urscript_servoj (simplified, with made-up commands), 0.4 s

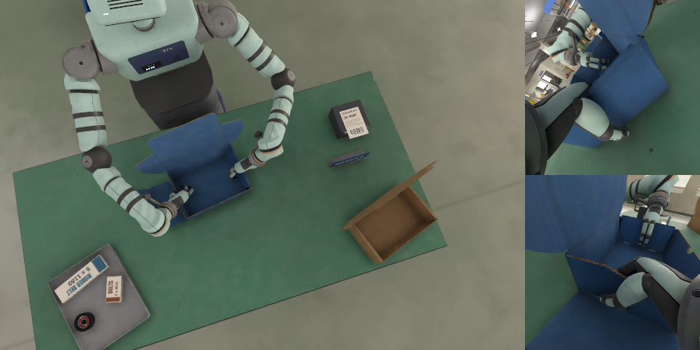R joints 70 32 -47 52 149 -122 -7, 505 -118 26, -58 -7 -81, -5 100 -6, 27, tips 13 25 105, 18 53 106, 4 77 110. L joints 47 40 -28 91 109 -86 -23, 523 120 22, 2 -14 -99, -12 98 -14, 44, tips 13 -11 105, 18 -68 106, 4 -68 106. Torso joints 194. Base. Camera 856 76 1259, -23 9 -97, 37 93 0
right: servoj([1.2204, 0.5510, -0.8263, 0.9162, 2.5922, -2.1214, -0.1280])
right: rq_move(169)
right: set_thumb([0.013, 0.025, 0.105])
right: set_index([0.018, 0.053, 0.106])
right: set_middle([0.004, 0.077, 0.110])
left: servoj([0.8287, 0.7000, -0.4904, 1.5827, 1.9107, -1.4976, -0.3960])
left: rq_move(116)
left: set_thumb([0.013, -0.011, 0.105])
left: set_index([0.018, -0.068, 0.106])
left: set_middle([0.004, -0.068, 0.106])
set_torso([0.194])
set_base([0.000, 0.000, 0.0000])

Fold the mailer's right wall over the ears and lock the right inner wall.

right: servoj([1.1857, 0.5628, -0.8249, 0.9658, 2.5721, -2.0960, -0.1268])
right: rq_move(156)
right: set_middle([0.003, 0.086, 0.110])
left: servoj([0.8263, 0.6953, -0.4911, 1.5711, 1.9099, -1.4973, -0.4058])
left: rq_move(119)
left: set_index([0.018, -0.067, 0.106])
left: set_middle([0.004, -0.066, 0.105])
